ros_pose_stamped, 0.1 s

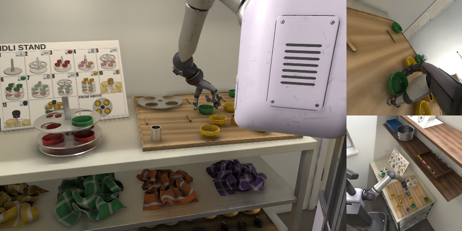R 276 -532 37, 0 0 -100, -82 -57 0, 68, tips 13 -1 105, 20 79 106, 5 80 106, -8 34 55. Base. Camera 91 471 384, 28 -89 -35, -95 -30 0
pose: {position: {x: 0.2758, y: -0.5316, z: 0.0375}, orientation: {x: -0.886, y: 0.464, z: 0.001, w: 0.001}}
gripper: {position: 0.0683}
thumb: {thumb_x: 0.0128, thumb_y: -0.0012, thumb_z: 0.1045}
index: {index_x: 0.0198, index_y: 0.0795, index_z: 0.1055}
middle: {middle_x: 0.0051, middle_y: 0.0798, middle_z: 0.1056}
ring: {ring_x: -0.0083, ring_y: 0.0337, ring_z: 0.0551}
base: {forward: 0.0000, left: 0.0000, turn_left: 0.000}

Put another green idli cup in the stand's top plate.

pose: {position: {x: 0.2757, y: -0.5315, z: 0.0364}, orientation: {x: -0.886, y: 0.464, z: 0.000, w: 0.001}}
gripper: {position: 0.0619}
thumb: {thumb_x: 0.0128, thumb_y: 0.0038, thumb_z: 0.1045}
index: {index_x: 0.0198, index_y: 0.0755, index_z: 0.1055}
middle: {middle_x: 0.0051, middle_y: 0.0758, middle_z: 0.1056}
ring: {ring_x: -0.0083, ring_y: 0.0337, ring_z: 0.0545}
base: {forward: 0.0000, left: 0.0001, turn_left: 0.000}
